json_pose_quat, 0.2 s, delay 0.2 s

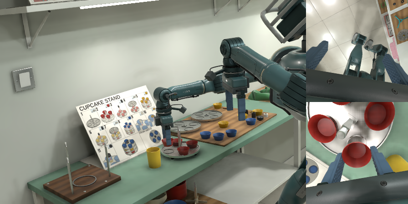R 598 -109 71, -1 -1 -100, -34 94 0, 53. L 311 268 302, 0 0 -100, 26 -97 0, 110. Base. Camera 366 1520 689, 16 -95 -26, -98 -14 -10
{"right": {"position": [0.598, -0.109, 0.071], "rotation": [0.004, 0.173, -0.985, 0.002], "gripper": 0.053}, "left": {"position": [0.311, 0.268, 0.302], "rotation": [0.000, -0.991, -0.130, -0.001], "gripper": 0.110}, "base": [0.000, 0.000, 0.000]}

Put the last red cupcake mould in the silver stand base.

{"right": {"position": [0.599, -0.110, 0.057], "gripper": 0.046}}
